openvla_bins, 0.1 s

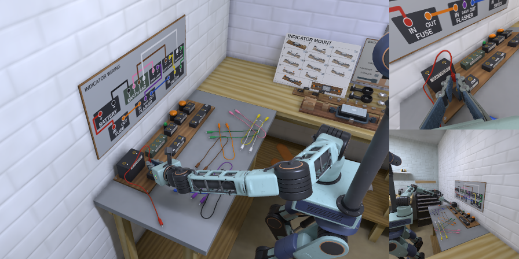R -173 139 1272, -49 -10 86, 83 -34 43, 11. Base. Camera 1009, 0 -77 -63

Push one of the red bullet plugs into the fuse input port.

128 129 129 128 128 128 1 128 128 128
